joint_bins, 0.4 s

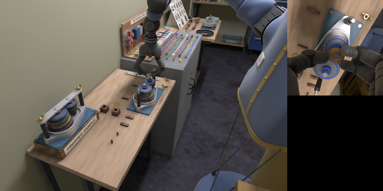R joints 124 38 -121 128 -67 14 -13, 610 -178 134, 3 0 -100, -99 -14 -3, 20, tips 0 -23 158, 15 20 160, -15 20 159. Torso joints 644. Base. Camera 468 725 656, 15 -80 -58, -98 -19 0

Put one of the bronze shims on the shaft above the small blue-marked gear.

127 128 128 129 128 127 128 29 128 128 128 128 128 128 128 128 128 128 128 128 128
